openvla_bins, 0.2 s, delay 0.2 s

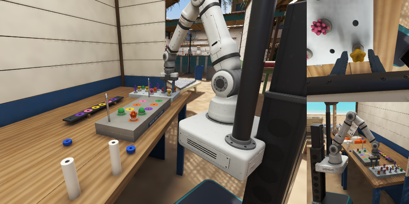R 108 -78 1045, 2 95 30, 92 10 -39, 43. Base. Camera 314, -2 -95 -31

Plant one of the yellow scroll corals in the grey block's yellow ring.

128 132 129 128 128 128 100 128 128 128
